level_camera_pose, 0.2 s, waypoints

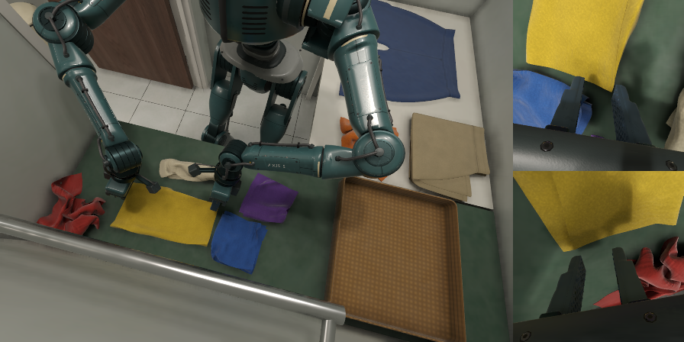R -364 696 200, -40 91 -11, -16 -18 -97, 30. L -90 698 164, -29 90 -33, 16 38 91, 30. Base. Camera 1530, 4 93 36, 100 -5 0
R409674300460591489484482403030 L478674291471590467516538591030 B500500500

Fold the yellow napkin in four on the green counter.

R409672301460591493484485402030 L478673292471590467516538591030
